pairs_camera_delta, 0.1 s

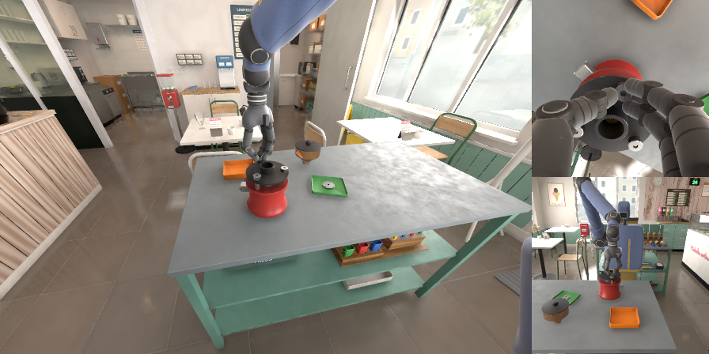R -26 -80 648, 1 82 57, 75 -38 54, 6, tips 0 -15 176, 15 14 177, -15 14 178. Camera 1336, 0 -82 -57

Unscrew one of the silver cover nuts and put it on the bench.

position x=+0 y=-5 z=-2 rotation rx=-0.1 ry=+6.3 rz=+4.8 grip=+4 thumb thumb_x=+0 thumb_y=-2 thumb_z=+0 index index_x=+0 index_y=+2 index_z=+0 middle middle_x=+0 middle_y=+1 middle_z=+0
